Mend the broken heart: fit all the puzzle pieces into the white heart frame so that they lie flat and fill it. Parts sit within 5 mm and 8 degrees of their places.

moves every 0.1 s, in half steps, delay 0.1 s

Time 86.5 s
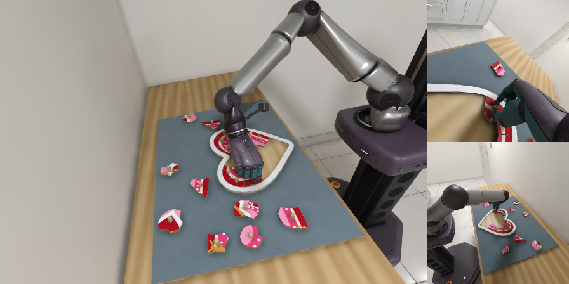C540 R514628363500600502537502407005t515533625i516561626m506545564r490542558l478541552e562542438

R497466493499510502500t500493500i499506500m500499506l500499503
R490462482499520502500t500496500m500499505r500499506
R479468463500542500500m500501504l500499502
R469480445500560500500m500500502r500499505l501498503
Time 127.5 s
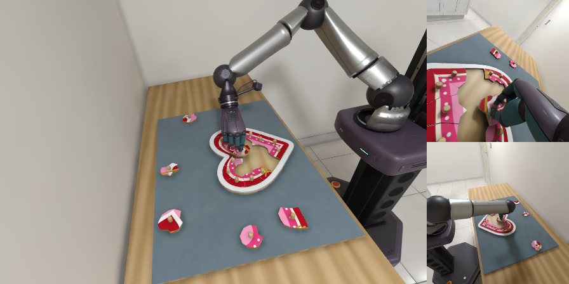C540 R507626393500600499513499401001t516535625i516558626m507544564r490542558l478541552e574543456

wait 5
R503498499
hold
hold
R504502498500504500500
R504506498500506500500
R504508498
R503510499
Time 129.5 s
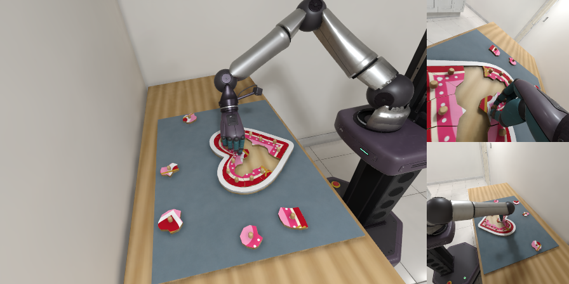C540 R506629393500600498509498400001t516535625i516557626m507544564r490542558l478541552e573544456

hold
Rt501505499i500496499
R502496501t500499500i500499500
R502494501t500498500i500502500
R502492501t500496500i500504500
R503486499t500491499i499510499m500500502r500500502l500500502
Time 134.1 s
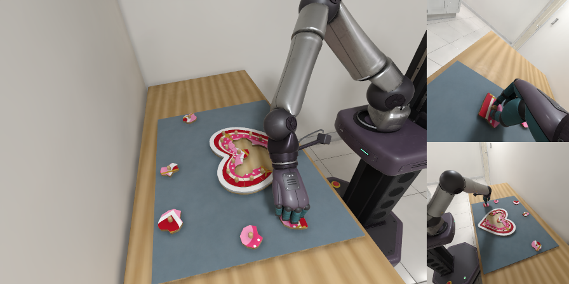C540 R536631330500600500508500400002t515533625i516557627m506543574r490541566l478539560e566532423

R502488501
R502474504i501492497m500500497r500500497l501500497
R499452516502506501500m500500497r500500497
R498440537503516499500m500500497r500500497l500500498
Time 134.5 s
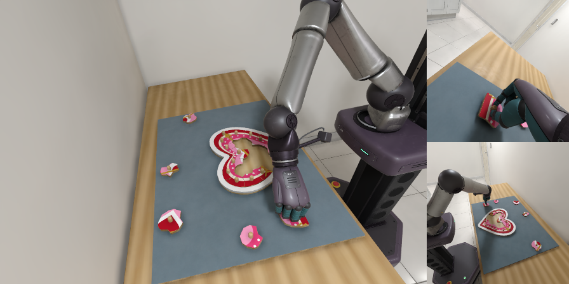C540 R536628330500600500508500400001t515533625i516556626m506543571r490540563l479539557e567531423

R493448571504532498500t501507498i501493498m500500497r500500497l500500498
R490468605507546497500t501505499i501495499m500500497l500501498
R486488626508554495500r500501499
R486496633509558496500m500501500
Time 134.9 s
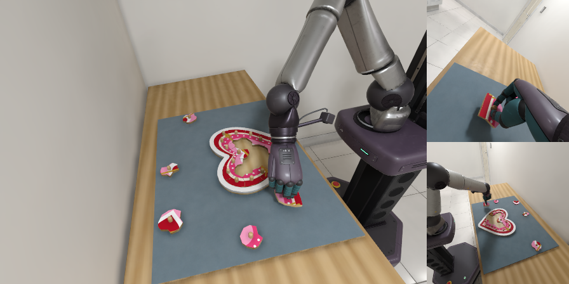C540 R534620343501600503488503401002t515533625i516557626m506544567r490540560l479540554e578523427

R485498632509560496500m500500501
R486500631511558498500
R488500620510554499500
R489504607510546499500
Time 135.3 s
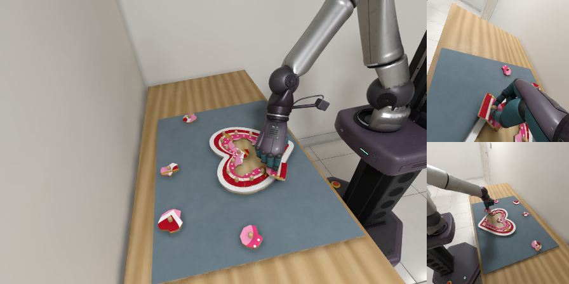C540 R531620366505600507454509412002t515533625i516557626m506544568r490541560l479540554e595515430

R495510579507534500500
R496518554506524499500
R497520527504512500500
R500520512
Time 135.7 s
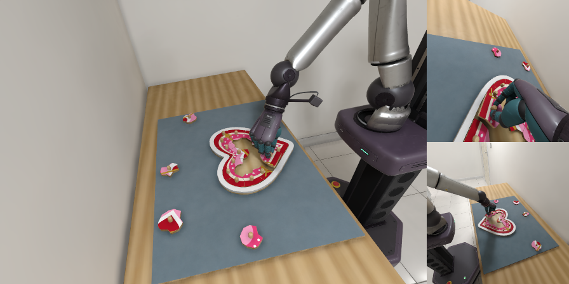C540 R530623380508599510436512424002t515533625i516557626m506544568r490541560l479540554e602512428

hold
hold
hold
hold
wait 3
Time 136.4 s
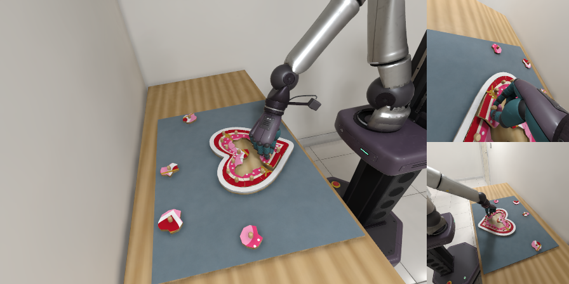C540 R530625380507599511436513424002t515533625i516557626m506544568r490541560l479540554e601513428

R500502500499504502500
R500504500
R500508500499504502500
R500508500
R503508499
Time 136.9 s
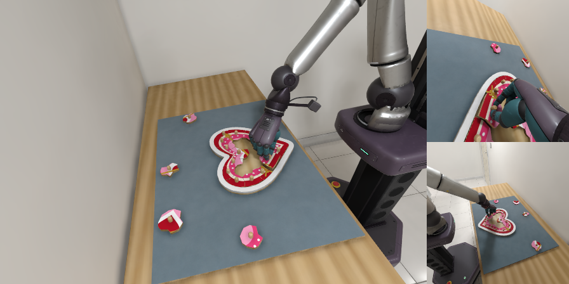C540 R529626380507599510435512425002t515533625i516557626m506544568r490541560l479540554e601513428

R503508499
R499506497
R498504496
hold
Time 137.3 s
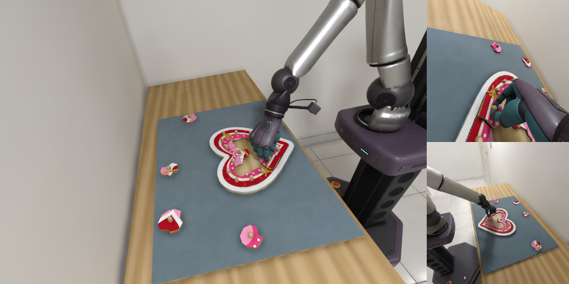C540 R529627380507599510434512425002t515533625i516557626m506544568r490541560l479540554e599513428

R501500498499500502500
R502502501494500506500
R504506505487500509500
R507506507483500513500
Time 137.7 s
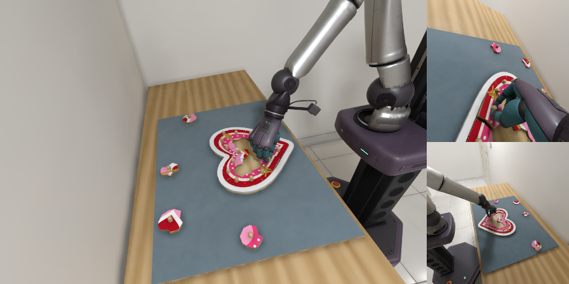C540 R529628379505600508434509425002t515533625i516556626m506544568r490541560l479540554e599514428

R509506508483500513500t502506498
R508504505486502510500
R506504502
hold
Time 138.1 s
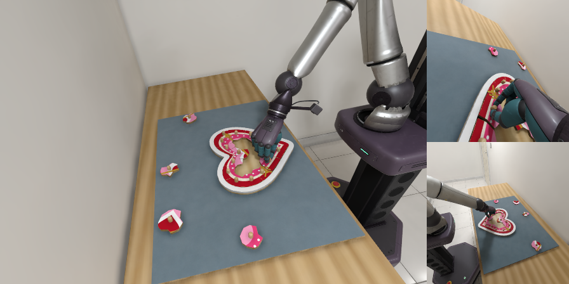C540 R530629380498600498434498425002t516533624i516557626m506544568r490541560l479540554e599517440

hold
hold
hold
R502500501
hold
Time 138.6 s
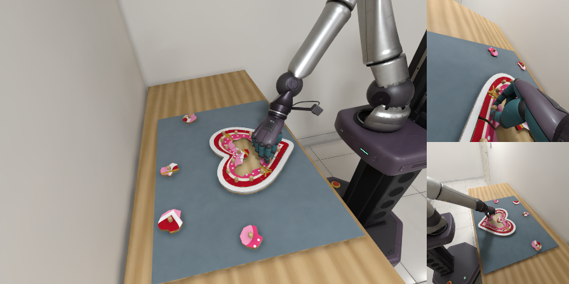C540 R530629380498600498434497425002t515533624i516557626m506544568r490541560l479540554e599518440

R503502499
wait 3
R502498501t501503499i500497499
Rt501500500i500499500
R502496501t500498500i500502500
R502492501t500496500i500504500
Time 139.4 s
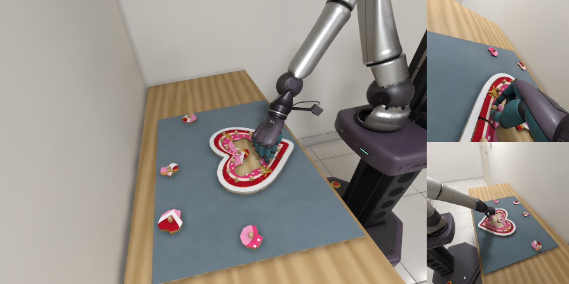C540 R530629380498600498434498425003t515532624i516557627m506544568r490541560l479540554e599518440

R502484501t500490500i499513499m500500502r500500502l500500501
R498476499t500492500i499511499l500500502
R486466489t500498500i499507499m500501503r500500503
R466462479500502500500i500501500m500500502l500500502
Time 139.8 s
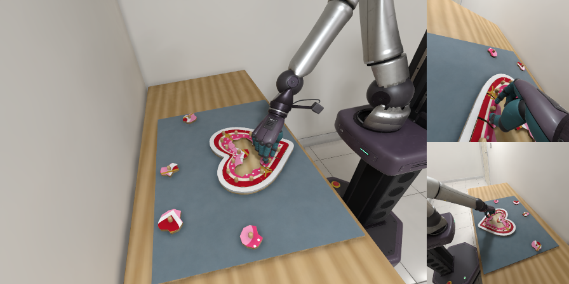C540 R530627380498600498433498425016t515525624i515567626m506544569r490541561l478540555e601517440

R432470457501504498500m500500502r500500502
R399480438501506498500i500499500m500500502r500500502l500500502
R374490422501508498500m500500502
R366496417502508501500m500500502r500500502
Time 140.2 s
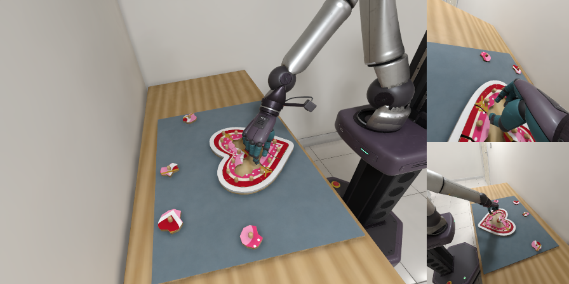C540 R520622374499600499432498427015t515526624i515568626m506544572r490541564l478540557e596516432

R364498416502508501500m500500502l500499501
R366500417502508501500r500499501
R366498417500510500500
R366500417500510500500l501500501
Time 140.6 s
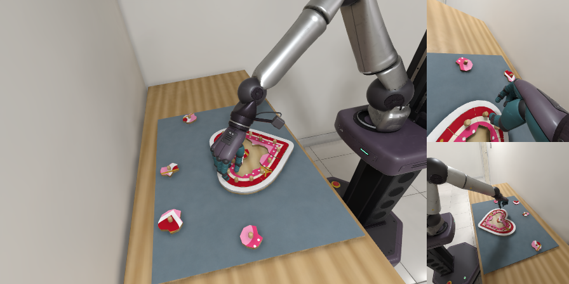C540 R496621359500600500429500430015t515526624i515568626m506544574r490541566l478539559e577522418

R363498418501510503500
R364500419501510503500
R375500425501508503500
R388504434500508500500
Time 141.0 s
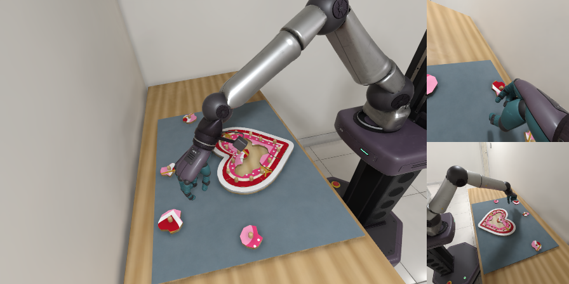C540 R469621342500600500424500435015t515526624i515568626m506544574r490540566l479539560e558538399

R415514451
R442524468499504502500
R472526485
R488520497499502502500
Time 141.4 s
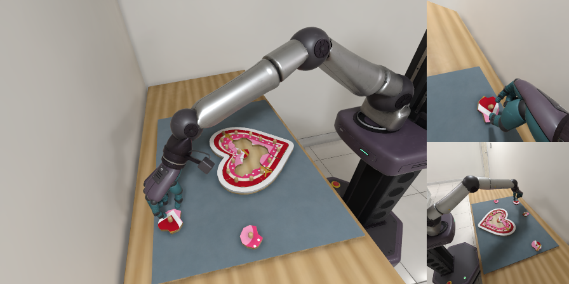C540 R456624333501600500423501437015t515526624i515568626m506544574r490540566l479539560e551550392

hold
hold
hold
hold
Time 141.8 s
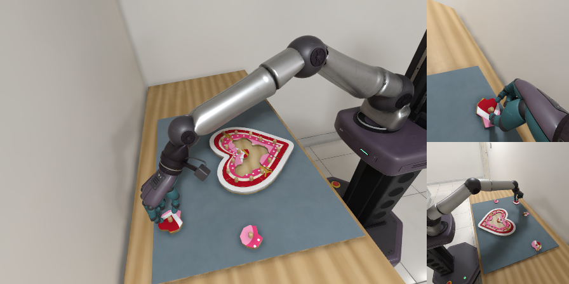C540 R454627332500600500422500437015t515526624i515568626m506544574r490540566l479539560e550553391

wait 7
R503512502t500505500i500495500
R505524503
R504526505t500505500i500494500
R502516504t499504500i500494500
